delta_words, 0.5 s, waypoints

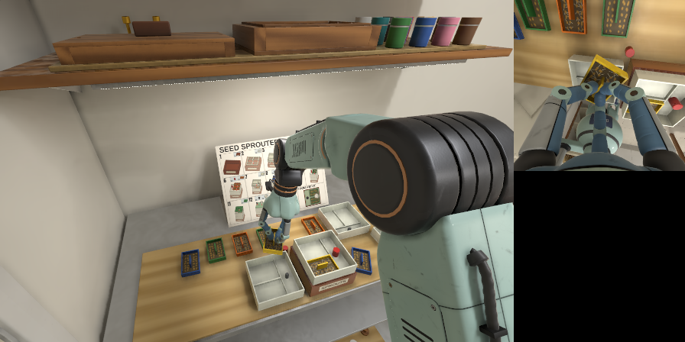R 53 525 446, -12 98 -14, 98 9 -17, 2, tips 0 -10 146, 6 5 144, -6 5 144. Base. Head -16 34. Camera 662, 0 56 83, 100 0 0

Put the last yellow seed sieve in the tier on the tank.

R right 69 away 2 cw 39 close 2t500509495i491494494m509494494
